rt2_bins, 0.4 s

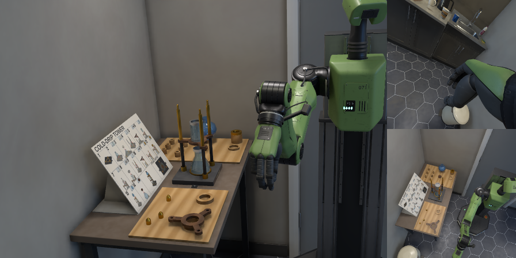R 660 -200 302, 0 1 -100, 99 -15 0, 29, tips 15 25 125, 24 69 125, 6 69 126, -10 40 66. Base. Camera 1609 -27 780, -88 -34 -32, -33 94 -8

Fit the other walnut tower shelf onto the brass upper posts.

0 94 76 87 127 128 79 178 128 128 128 128 128 128 128 128 128 128 128 128 128 128 128
